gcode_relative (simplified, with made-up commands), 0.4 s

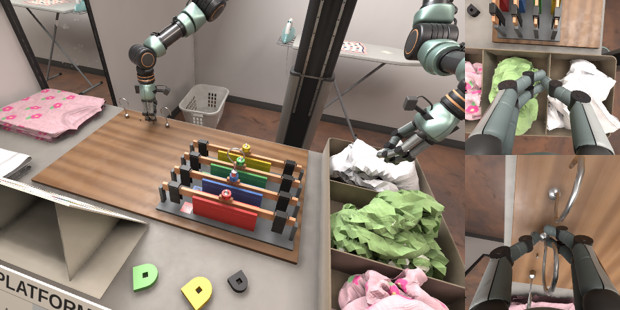R 399 -585 865, 0 1 -100, 96 27 1, 6, tips 0 -12 145, 12 10 146, -12 12 146. L 588 180 1046, 1 -42 -91, -100 0 0, 0, tips 0 6 144, 12 -3 146, -12 -3 146. Base. Camera 1127 -69 1397, -74 -18 -64, -29 96 6

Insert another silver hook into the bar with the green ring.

T1 G91 G1 X0.1 Y1.0 Z77.1 A0.0 B0.0 C0.0 S0.0
T1 M100 (thumb) 0.0 4.8 -1.5
T1 M100 (index) 0.0 -3.7 -1.1
T1 M100 (middle) 0.0 -3.5 -1.4
